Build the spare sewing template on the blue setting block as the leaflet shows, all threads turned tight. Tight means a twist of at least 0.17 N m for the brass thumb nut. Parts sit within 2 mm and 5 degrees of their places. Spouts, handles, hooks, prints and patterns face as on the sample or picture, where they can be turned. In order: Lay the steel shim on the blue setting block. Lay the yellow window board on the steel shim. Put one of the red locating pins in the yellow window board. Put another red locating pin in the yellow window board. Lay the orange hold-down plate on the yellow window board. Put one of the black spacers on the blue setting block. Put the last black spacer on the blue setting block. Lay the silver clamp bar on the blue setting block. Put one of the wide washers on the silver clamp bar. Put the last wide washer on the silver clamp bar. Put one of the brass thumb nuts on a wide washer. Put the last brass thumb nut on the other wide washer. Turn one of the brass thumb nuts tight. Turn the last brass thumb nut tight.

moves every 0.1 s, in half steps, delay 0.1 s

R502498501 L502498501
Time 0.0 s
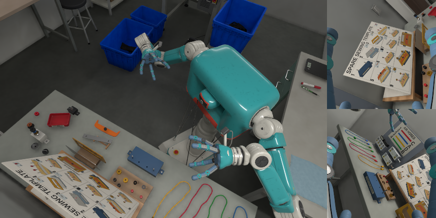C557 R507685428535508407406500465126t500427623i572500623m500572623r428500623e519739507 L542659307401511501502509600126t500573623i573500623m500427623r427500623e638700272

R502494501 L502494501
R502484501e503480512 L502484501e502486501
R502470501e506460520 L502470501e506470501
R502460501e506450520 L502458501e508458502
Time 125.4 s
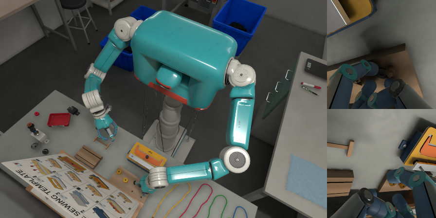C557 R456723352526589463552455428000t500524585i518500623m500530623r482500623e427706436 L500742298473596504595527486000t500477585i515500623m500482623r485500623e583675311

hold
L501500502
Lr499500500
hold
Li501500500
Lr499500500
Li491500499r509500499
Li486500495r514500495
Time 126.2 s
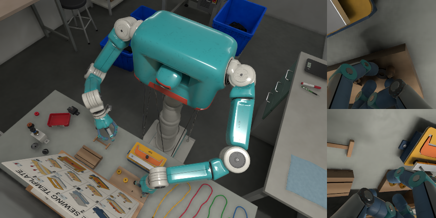C557 R456723352526589463552455428000t500524585i518500623m500530623r482500623e427706436 L500742298473596504595527486000t500477585i514500623m500482623r486500623e583675311

Lr512500496
Lr509500495
hold
hold
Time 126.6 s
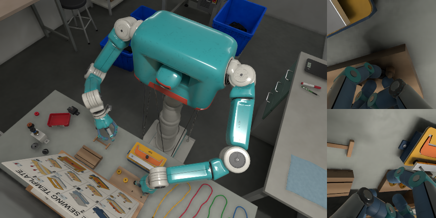C557 R456723352526589463552455428000t500524585i518500623m500530623r482500623e427706436 L500742298473596504595527486000t500477586i510500623m500482623r490500623e583675311

hold
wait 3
L500488503
L498476504
L504460512498494501500
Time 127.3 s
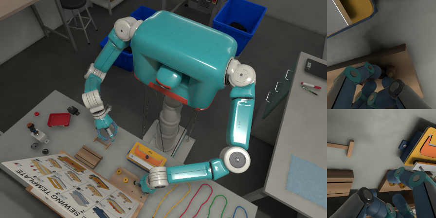C557 R456723352526589463552455428000t500524585i518500623m500530623r482500623e427706436 L500740298473596504595527486000t500477585i510500623m500482623r490500623e584674311

L512454523498486501500
L521458536500478500500
L527464544502470499500
L530468548500464500500
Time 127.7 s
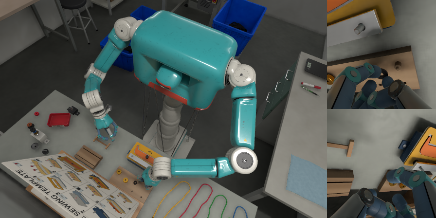C557 R456723352526589463552455428000t500524585i518500623m500530623r482500623e427706436 L504732305473596500596527501000t500477586i510500623m500482623r490500623e590672309

L528470549501464502500
L528474549501464502500
L526480543501464502500
L517494530501472502500
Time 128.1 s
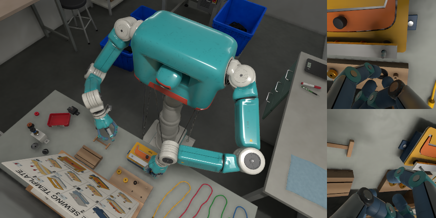C557 R456723352526589463552455428000t500524585i518500623m500530623r482500623e427706436 L510727315473596492592528526000t500477585i510500623m500482623r490500623e596673309

L508508514501480502500
hold
L501502502
hold
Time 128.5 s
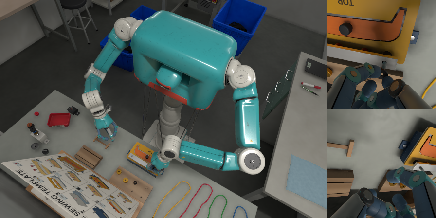C557 R456723352526589463552455428000t500524585i518500623m500530623r482500623e427706436 L511728316473596490589529535000t500477585i510500623m500482623r490500623e597675310

hold
hold
L501502502501500502500
L504506502
L504508502501500502500
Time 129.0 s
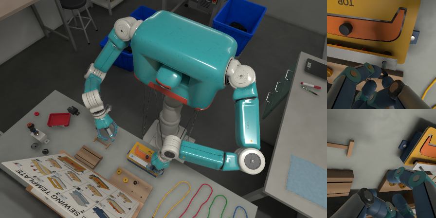C557 R456723352526589463552455428000t500524585i518500623m500530623r482500623e427706436 L511729317472596491589529535000t500477585i510500623m500482623r490500623e597675310

L502508503
L501510502
L501510502
L501510502
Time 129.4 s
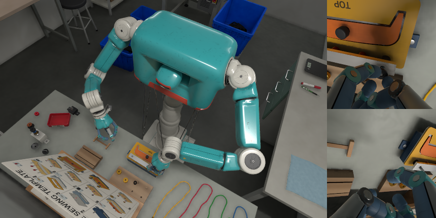C557 R456723352526589463552455428000t500524585i518500623m500530623r482500623e427706436 L511731317472596491589529535000t500477585i510500623m500482623r490500623e598677311

L500508503
L500504503
hold
hold
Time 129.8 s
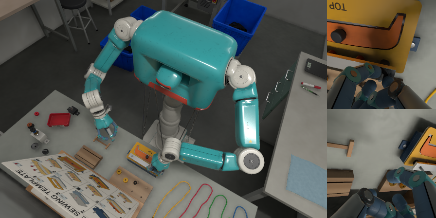C557 R456723352526589463552455428000t500524585i518500623m500530623r482500623e427706436 L511733317472596491589529535000t500477586i510500623m500482623r490500623e598677311

Li508500500r492500500
Li509500500r491500500
Li509500500r491500500
Li504500501r496500501
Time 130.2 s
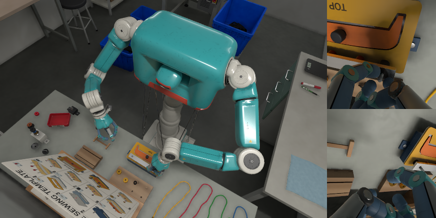C557 R456723352526589463552455428000t500524585i518500623m500530623r482500623e427706436 L511733317472596491589529535000t500477585i515500622m500482623r485500622e598677311

Li499500501r501500501
hold
Lr505500501
Li498500500r506500500
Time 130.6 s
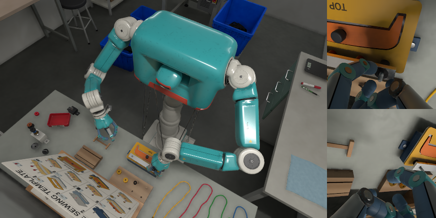C557 R456723352526589463552455428000t500524585i518500623m500530623r482500623e427706436 L511733317472596491589529535000t500477585i516500623m500482623r484500623e598677311

Lr506500500
hold
Lr500500499
Lr496500499
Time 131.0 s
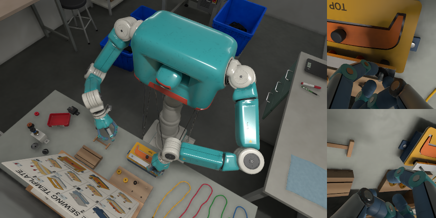C557 R456723352526589463552455428000t500523585i518500623m500530623r482500623e427706436 L511733317472596491589529535000t500477585i515500623m500482623r490500623e598677311

Lr495500500
hold
Lr498500501
hold
Lr498500502
hold
